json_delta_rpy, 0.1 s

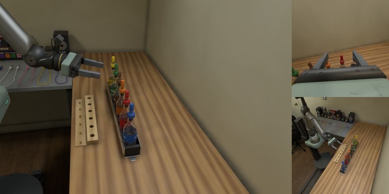R 562 -124 319, 96 -22 -17, -22 -98 0, 80. Base. Camera 516 -839 655, 27 80 -53, 96 -27 9

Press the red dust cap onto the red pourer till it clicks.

{"arm": {"position": {"x": -0.4, "y": 0.1, "z": 0.6}}}
